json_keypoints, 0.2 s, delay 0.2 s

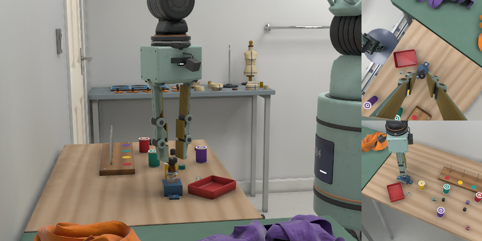R 573 164 107, 0 0 -100, 89 46 0, 38. Camera 683 1279 389, -11 -98 -19, -99 12 -1
{"arm": {"points": [573.1, 164.9, 226.7, 547.7, 151.1, 106.7, 599.1, 177.5, 106.7]}}

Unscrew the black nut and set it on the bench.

{"arm": {"points": [572.9, 164.3, 221.0, 547.6, 151.0, 100.9, 599.0, 177.5, 101.1]}}
